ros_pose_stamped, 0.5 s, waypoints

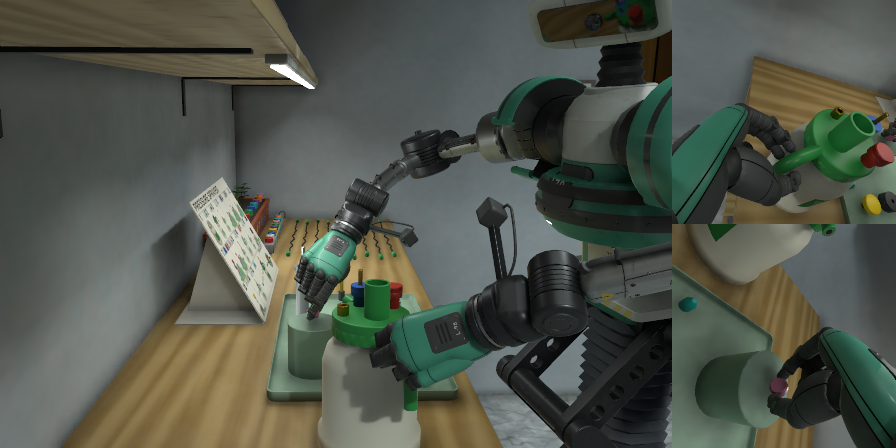R 480 -143 114, 35 -19 -92, 46 89 -1, 8, tips 15 30 124, 16 63 126, 6 44 66, -10 41 59, -22 41 53. L 415 193 180, -6 -82 -57, -98 -5 17, 21, tips 15 -29 124, 24 -65 125, 6 -65 125, -10 -41 66, -22 -40 59. Base. Camera 622 859 474, -17 -96 -20, -98 17 1
right_pose: {position: {x: 0.4798, y: -0.1435, z: 0.1144}, orientation: {x: 0.231, y: 0.951, z: -0.054, w: 0.198}}
right_gripper: {position: 0.0079}
right_thumb: {thumb_x: 0.0152, thumb_y: 0.0302, thumb_z: 0.1244}
right_index: {index_x: 0.0155, index_y: 0.0627, index_z: 0.1257}
right_middle: {middle_x: 0.0061, middle_y: 0.0435, middle_z: 0.0663}
right_ring: {ring_x: -0.0097, ring_y: 0.0407, ring_z: 0.0589}
right_little: {little_x: -0.0216, little_y: 0.0407, little_z: 0.0535}
left_pose: {position: {x: 0.4150, y: 0.1933, z: 0.1804}, orientation: {x: 0.668, y: -0.582, z: 0.277, w: 0.371}}
left_gripper: {position: 0.0209}
left_thumb: {thumb_x: 0.0155, thumb_y: -0.0289, thumb_z: 0.1244}
left_index: {index_x: 0.0239, index_y: -0.0646, index_z: 0.1251}
left_middle: {middle_x: 0.0059, middle_y: -0.0650, middle_z: 0.1251}
left_ring: {ring_x: -0.0097, ring_y: -0.0406, ring_z: 0.0660}
left_little: {little_x: -0.0218, little_y: -0.0395, little_z: 0.0592}
base: {forward: 0.0000, left: 0.0000, turn_left: 0.000}

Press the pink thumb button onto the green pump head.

right_pose: {position: {x: 0.4811, y: -0.1434, z: 0.1168}, orientation: {x: 0.238, y: 0.968, z: -0.026, w: 0.074}}
right_gripper: {position: 0.0000}
right_thumb: {thumb_x: 0.0161, thumb_y: 0.0385, thumb_z: 0.1224}
right_index: {index_x: 0.0165, index_y: 0.0547, index_z: 0.1236}
right_middle: {middle_x: 0.0061, middle_y: 0.0445, middle_z: 0.0642}
right_ring: {ring_x: -0.0097, ring_y: 0.0417, ring_z: 0.0579}
right_little: {little_x: -0.0213, little_y: 0.0408, little_z: 0.0531}
left_pose: {position: {x: 0.4150, y: 0.1934, z: 0.1803}, orientation: {x: 0.668, y: -0.582, z: 0.277, w: 0.371}}
left_thumb: {thumb_x: 0.0152, thumb_y: -0.0284, thumb_z: 0.1238}
left_middle: {middle_x: 0.0059, middle_y: -0.0654, middle_z: 0.1251}
left_ring: {ring_x: -0.0097, ring_y: -0.0407, ring_z: 0.0655}
left_little: {little_x: -0.0217, little_y: -0.0395, little_z: 0.0592}
base: {forward: 0.0000, left: 0.0001, turn_left: 0.000}
